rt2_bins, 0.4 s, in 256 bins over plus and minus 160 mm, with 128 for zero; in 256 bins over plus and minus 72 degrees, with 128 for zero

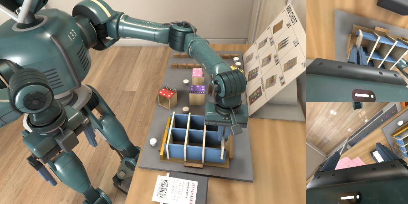R 373 -195 257, 0 0 -100, 0 100 0, 110. L 586 156 107, 0 1 -100, -91 -42 0, 5. Base. Camera 749 -303 706, -50 54 -68, 79 60 -11

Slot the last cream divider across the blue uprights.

0 128 128 128 128 128 128 0 128 128 124 128 128 128 255 128 128 128
